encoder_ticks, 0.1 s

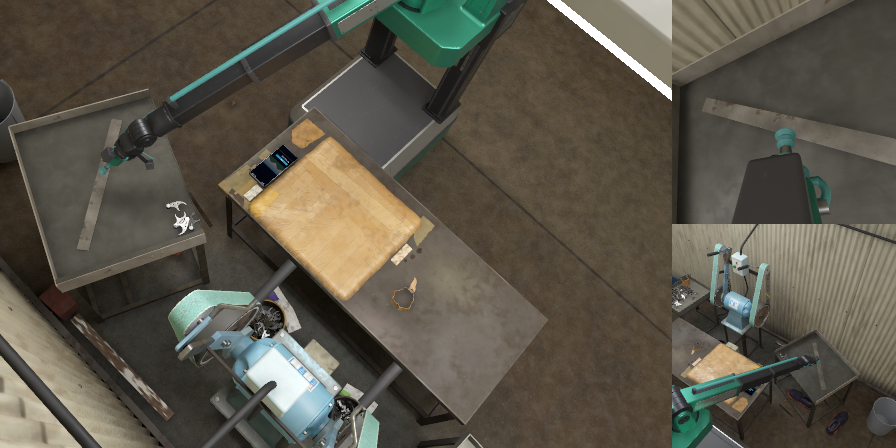R joints 18 67 229 229 0 -19 11, 1005 -319 64, 71 -24 -66, -44 -89 -15, 40. Torso joints 538. Camera 1281 562 1755, -36 -15 -92, -68 72 15
2258,2809,229,229,2048,1837,2178,40,538

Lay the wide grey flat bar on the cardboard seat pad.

2258,2814,231,231,2049,1802,2177,40,538
